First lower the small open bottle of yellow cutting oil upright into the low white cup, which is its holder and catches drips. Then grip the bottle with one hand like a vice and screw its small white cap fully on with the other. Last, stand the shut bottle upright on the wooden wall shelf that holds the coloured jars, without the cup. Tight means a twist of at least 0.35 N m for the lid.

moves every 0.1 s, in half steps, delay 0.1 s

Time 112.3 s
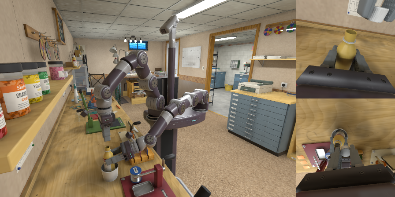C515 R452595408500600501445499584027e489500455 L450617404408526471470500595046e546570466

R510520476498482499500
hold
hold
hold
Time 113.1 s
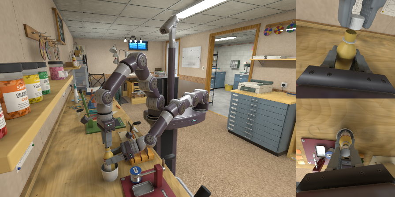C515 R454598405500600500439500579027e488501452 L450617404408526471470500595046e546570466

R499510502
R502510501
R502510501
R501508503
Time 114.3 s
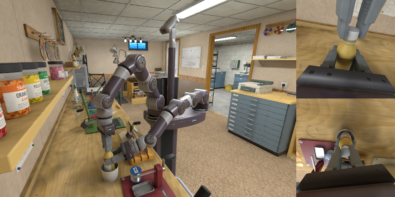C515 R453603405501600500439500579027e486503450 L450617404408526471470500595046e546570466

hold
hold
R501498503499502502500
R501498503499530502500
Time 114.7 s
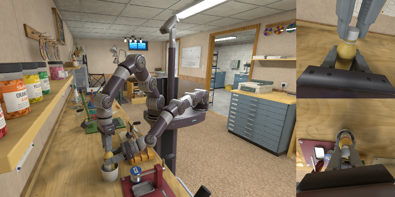C515 R453603405500600500439500579027e486503450 L450617404408526471470500595046e546570466

R501498503500562500500
R502498501500588500500
R502500501499602502500
R502500501499610502500
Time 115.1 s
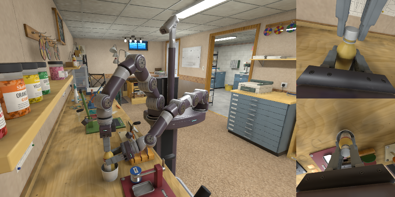C515 R453603405500600500494500600027e486503450 L450617404408526471470500595046e546570466

R502500501497612501500
R502500501497612501500
R502498501497610501500
R500498500497610501500
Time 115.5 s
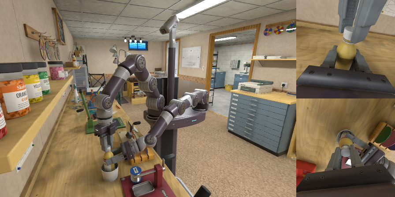C515 R453604405500600501569499573027e486504450 L450617404408525471470501595046e546571466

R500500500496612502500
R502500501496612502500
R502498501496610502500
R500498500496610502500
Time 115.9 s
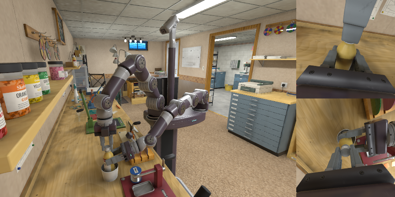C515 R454604405501600501600499499027e486504450 L450617404408525471470500595046e546571466

R500498500496612502500
R499498502496612502500
R499498502498612503500
R499500502499610502500
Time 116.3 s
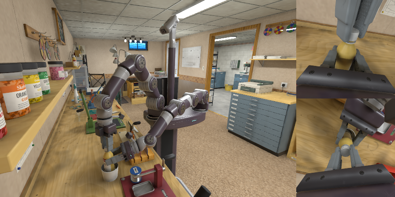C515 R453604405501600501567500426027e486504450 L450617404408526471470500595046e546571466

R502498501499610502500
R502498501498612503500
R502500501496610502500
R500500500496602502500
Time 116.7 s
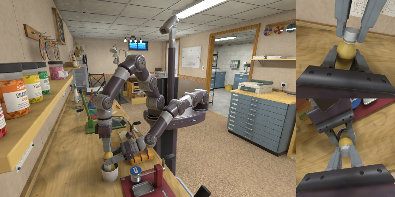C515 R454604405500600501493501400027e486504450 L450617404408525471470500595046e546571466

R499500502497592501500
R500500500497578501500
R500498500496566502500
R500498500496552502500
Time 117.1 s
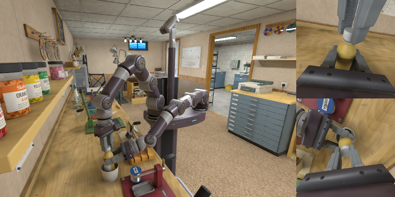C515 R453604405501600501439502421027e486504450 L450617404408526471470500595046e546571466

R500498500496542502500
R500500500496526502500
hold
hold
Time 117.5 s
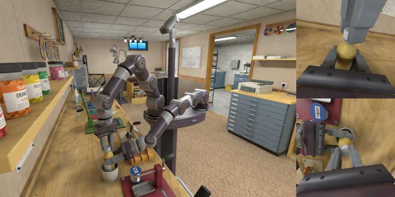C515 R453604405501600501425501433027e486504450 L450617404408526472471500596046e546571465

R501498503500500500500
hold
hold
hold
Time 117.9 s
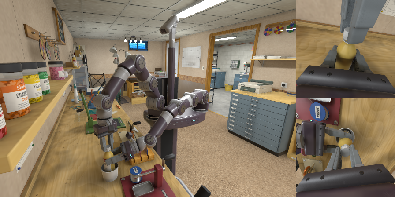C515 R453604405501600501426501433026e486504450 L450617404408526472471500596046e546570466

R502498501499502502532
hold
hold
hold
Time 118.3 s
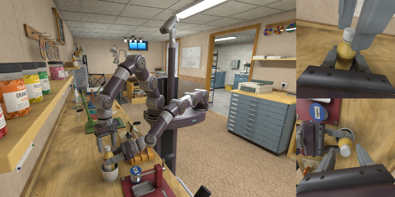C515 R453604405500600501425501433058e486504450 L450617404408526471470500595046e546570466

hold
R501496503493512503500
R499496502486526508500
R500494500479536508500 L502494504
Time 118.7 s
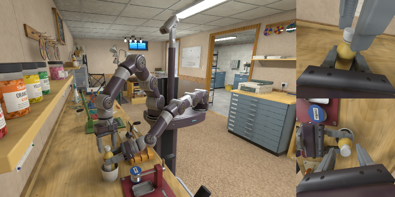C515 R453604405498600496420496441058e487503452 L450617404408526471470500595046e546570466

R500492500475542506500 L502492504
R500490500472542504500 L502488504
R501490498468540502500 L502488504
R502492497463538498500 L502490504
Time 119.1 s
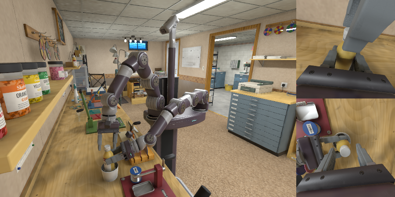C515 R453603404491597478406484470058e490499458 L450616404408526471470500595046e546569466

R504496498461534495500
R502496497459528494500
R499496497459524494500
R499496497458522493500
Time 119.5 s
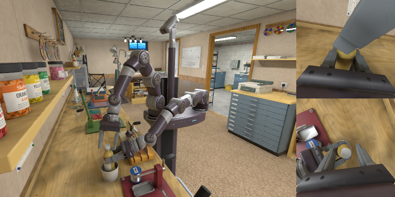C515 R453603403487588454401484496058e492499464 L450616404408526471470500595046e546568466

R502496497455520493500
R505500496451516491500
R503502495450514490500
R500502496451512491500e483542508
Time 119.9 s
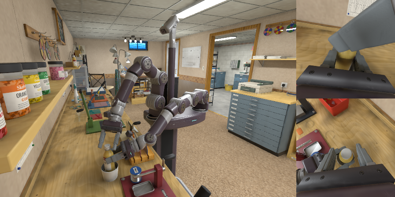C515 R453603402485568428401492514058e495509472 L450616404408526471470500595046e546569466

R499500497455508493500e465528492
R500500500465506495500e462518486 Le500500500
R502500501
hold
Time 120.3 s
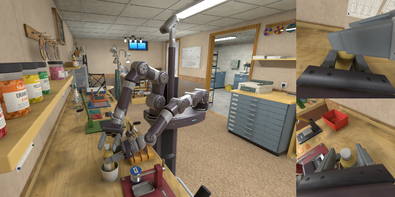C515 R452603402483550415402500520058e490513471 L450616404408526471470500595046e546568466

hold
hold
hold
R502500501
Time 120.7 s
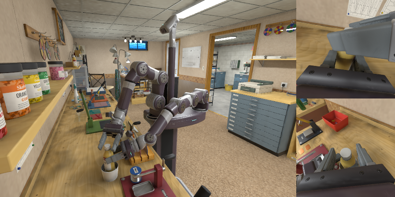C515 R453603402483550415402500520058e490513471 L450616404408526471470500595046e546568466

L502498504
hold
hold
hold
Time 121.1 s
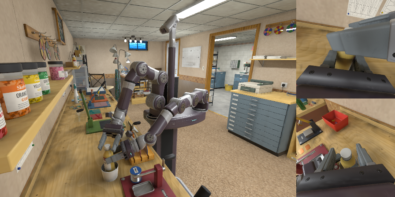C515 R453603402483550415402500520058e490513470 L450616404408526471470500595046e546568466

R503498502500500500460
R502498501500500500460
R502498501500500500460
R503498502500500500490
